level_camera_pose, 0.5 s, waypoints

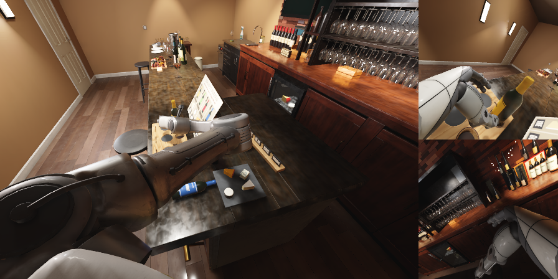R 675 286 242, 1 40 92, 100 0 -1, 104, tips 9 -10 133, 26 112 135, 6 113 135, -11 43 77. L -224 516 760, 10 54 84, 99 -1 -11, 66, tips 12 -10 134, 25 -91 136, 6 -92 135, -11 -43 71. Base. Head 29 41. Camera 637, 0 66 75, 100 0 0
R669571310501540592600500499104t500500500i500500500m500500500r500500500 L444629440510554584599499489066t500500500i500500500m500500500r500500500 B500500500 E500500

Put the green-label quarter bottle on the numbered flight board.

R669571310501540592600499499104i499500500r501500494 L444629440510553584599500488066i501499500m501500500 B500500518
